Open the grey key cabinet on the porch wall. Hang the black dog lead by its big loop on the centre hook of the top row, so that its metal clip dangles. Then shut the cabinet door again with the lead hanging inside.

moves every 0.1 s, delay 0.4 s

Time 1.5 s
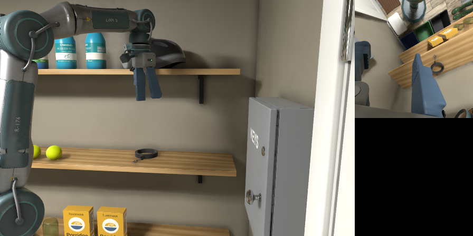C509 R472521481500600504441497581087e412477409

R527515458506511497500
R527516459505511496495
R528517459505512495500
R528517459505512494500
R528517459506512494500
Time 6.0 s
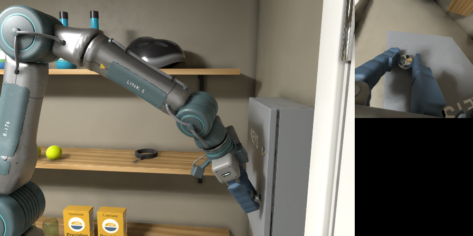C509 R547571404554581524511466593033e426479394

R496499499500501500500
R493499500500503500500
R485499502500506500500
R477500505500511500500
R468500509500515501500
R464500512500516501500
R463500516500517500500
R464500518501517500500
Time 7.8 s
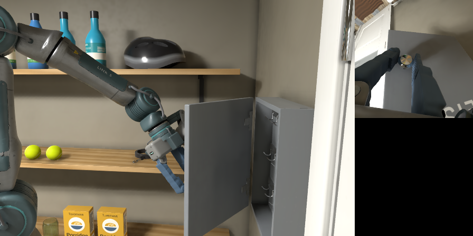C509 R513572425555581481570467564034e403476396

R489498538501517500500
R492498538501517500500
R495498537501516499500
R497498534500515499500
R499498525500510499500
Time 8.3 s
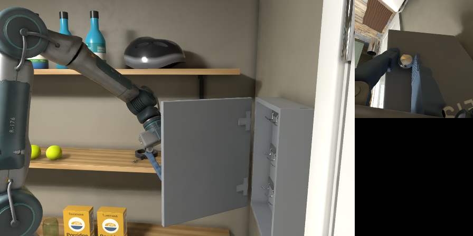C509 R503572442545581463588467536034e413477407

R500498516501506499500
R500498506501502499500
hold
hold
hold
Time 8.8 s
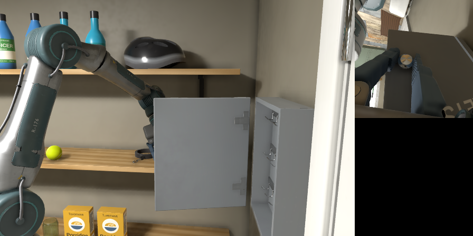C509 R500572461532581451594467508034e424482423

R499499499500500500500
hold
hold
hold
R500499498500500500522
hold
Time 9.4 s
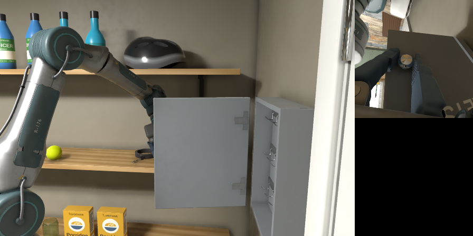C509 R499572462531581451594467505033e425483425

hold
R499499499
R499499499
R503497499
R507496500
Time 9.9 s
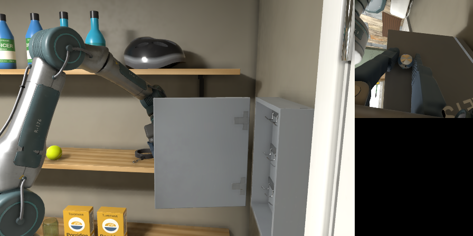C509 R500572462531581451594467505041e425483425

R506498504500499499500
R501502510
R497507519503499500500
R495512527506499500497
R493516531511499501500
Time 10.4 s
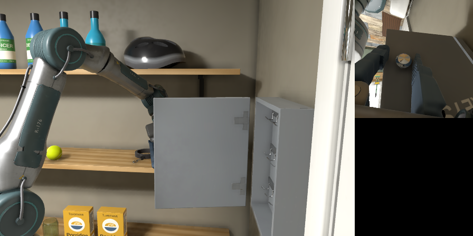C509 R501571463531581451594467505056e426483426

R491517532515499502495
R490514531518499503500
R489511531519500503500
R489507532519500504500
R488504533520500504497
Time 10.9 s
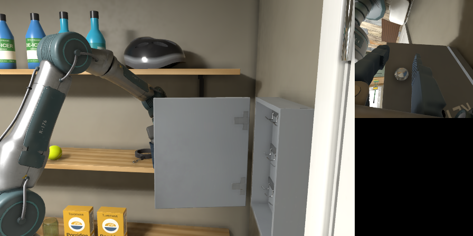C509 R500576474532585458594467504053e427485430

R488501534520501504500
R487499535520502504500
R487498537520502503500
R486496537520503502497
R486494538520503502500
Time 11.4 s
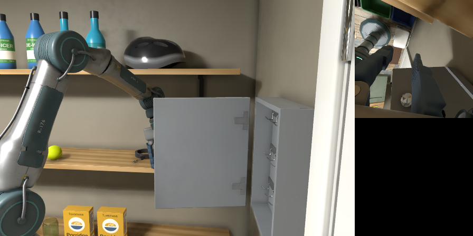C509 R495582492526596487596473495048e426484429

R486493539520503502500
R487492540520504501500
R487491540520504501496
R486490541520504501500
R486489542519504501500
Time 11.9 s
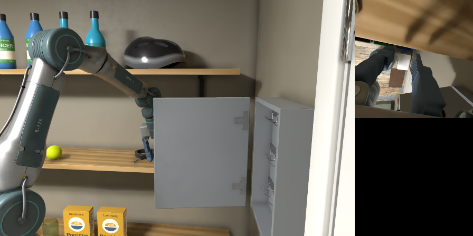C509 R488581512522596519597482482045e423483427

R488490542517504502500
R491493540515503502497
R495497530510502502500
R497500519506501502500
R499499508
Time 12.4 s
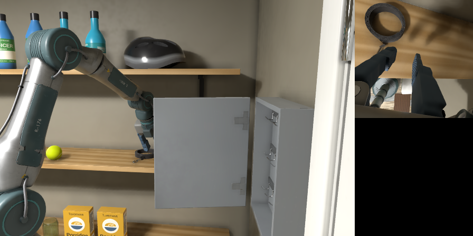C509 R481577534522584549595492470041e422483428

hold
hold
R499498498
hold
R500502502
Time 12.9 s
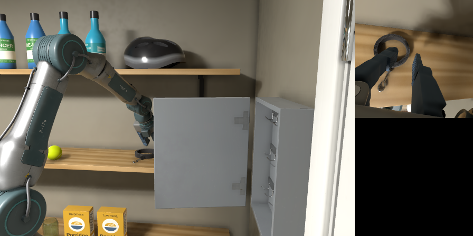C509 R479576548521577560594500466038e423485434

R502505505501500500497
R503510509501500500497
R503514512
R502517512
R501516510500499499497
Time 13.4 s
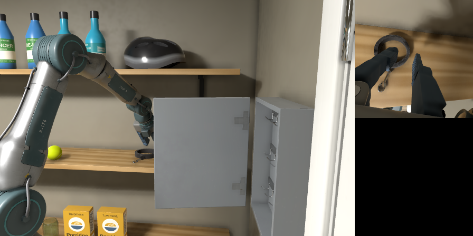C509 R479577549522577560594500466038e423486434

R500514507
R499512504501500500500
R499508502
R499505500
hold
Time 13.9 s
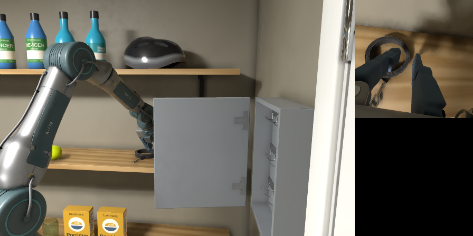C509 R480585555521577561594500467032e426490441

hold
R500498498500500500468
hold
hold
hold
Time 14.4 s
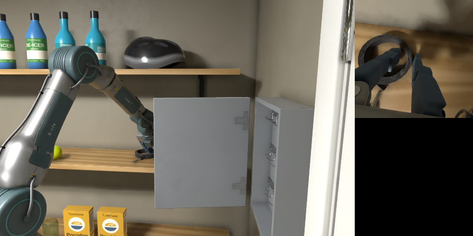C509 R480589557521576561594500467032e428492444

hold
R499498498
hold
hold
hold
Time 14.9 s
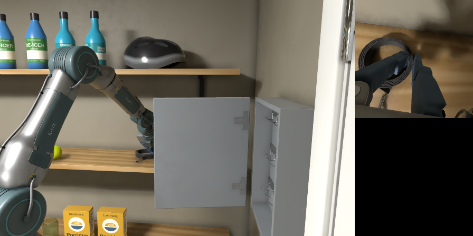C509 R480589557521576561594500467012e428492445

hold
hold
R500497497
R500496496
hold
hold
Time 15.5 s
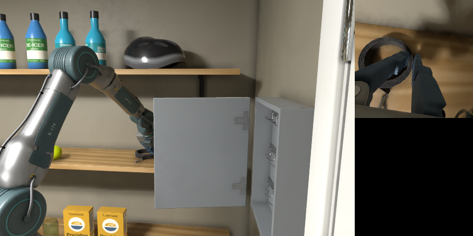C509 R480589557522576561594500467012e428492445

hold
R499493498
R498486495500499500500
R496478487498497498500
R494475477496495497500
R492475468494492495500
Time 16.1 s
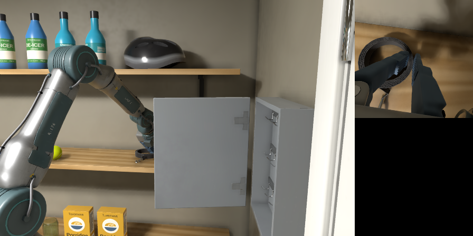C509 R480589557522576561594500467012e427492444

R490480461491488493500
R489486457489487492500
R489490456488486492500
R489492456488486493500
R490492456487486494500
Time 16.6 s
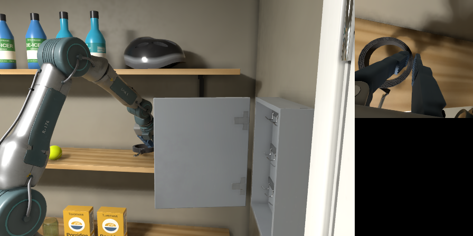C509 R478579549521578559596494474012e423486435

R491493457487487494500
R491493458486486493500
R491494459486486493500
R491494460486487494500
R492495460485488494500
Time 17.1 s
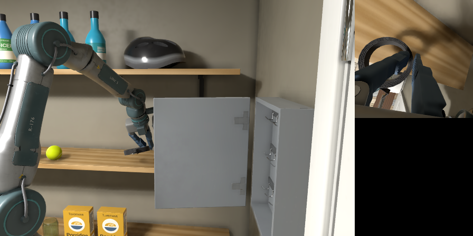C509 R472574527519586547597477502012e416480421

R493495460485487494500
R494495460485487494500
R494494461485488495500
R495494462485488495500
R496494462484488495500
